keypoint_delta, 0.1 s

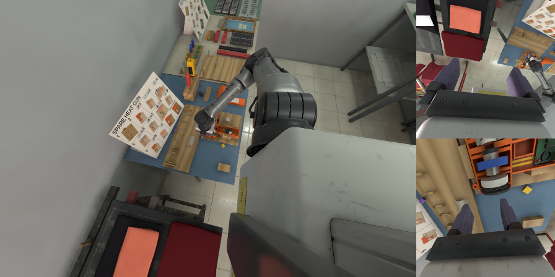R -15 744 334, 2 99 10, 97 0 -25, 54. L -310 190 -121, 0 100 0, 17 0 98, 94. Base. Head -80 69. Camera 1711, 0 93 36, 100 0 0

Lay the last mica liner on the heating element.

R450517497498502488498502487 L500500500 B500500500 E500500
